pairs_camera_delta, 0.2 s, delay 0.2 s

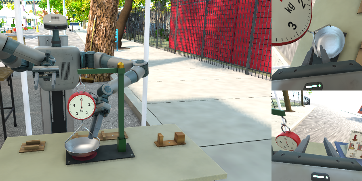R -429 -20 1164, 24 54 -81, -97 5 -25, 64. L -213 225 1230, -17 85 -50, -66 28 70, 28. Base. Camera 641, 2 -97 -26

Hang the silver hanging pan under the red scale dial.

R: position x=+0 y=+0 z=+0 rotation rx=+0.0 ry=-0.1 rz=+0.1 | L: position x=+8 y=-39 z=+25 rotation rx=+0.0 ry=+0.0 rz=+0.1 grip=+12 | base forward=+0 left=+0 turn_left=+0.0
